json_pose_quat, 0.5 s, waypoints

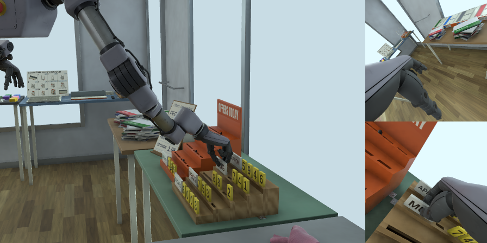R 283 -654 109, 9 -17 -98, 47 -86 19, 5, tips 15 35 124, 21 54 126, 5 55 126, -11 40 66, -27 37 59. L 593 425 346, 0 0 -100, -100 0 0, 96, tips 15 12 123, 26 -105 124, 5 -106 125, -16 -106 122, -40 -102 103. Base. Camera -1168 -868 547, 95 24 -19, 24 -97 -2
{"right": {"position": [0.283, -0.654, 0.109], "rotation": [0.093, 0.965, 0.245, 0.023], "gripper": 0.005, "thumb": [0.015, 0.035, 0.124], "index": [0.021, 0.054, 0.126], "middle": [0.005, 0.055, 0.126], "ring": [-0.011, 0.040, 0.066], "little": [-0.027, 0.037, 0.059]}, "left": {"position": [0.593, 0.425, 0.346], "rotation": [0.000, -0.707, 0.707, 0.000], "gripper": 0.096, "thumb": [0.015, 0.012, 0.123], "index": [0.026, -0.105, 0.124], "middle": [0.005, -0.106, 0.125], "ring": [-0.016, -0.106, 0.122], "little": [-0.040, -0.102, 0.103]}, "base": [0.000, 0.000, 0.000]}

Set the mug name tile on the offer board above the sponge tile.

{"right": {"position": [0.296, -0.640, 0.147], "rotation": [0.094, 0.965, 0.244, 0.021], "gripper": 0.000, "thumb": [0.021, 0.077, 0.101], "index": [0.019, 0.031, 0.115], "middle": [0.005, 0.035, 0.113], "ring": [-0.011, 0.040, 0.063], "little": [-0.027, 0.038, 0.056]}}
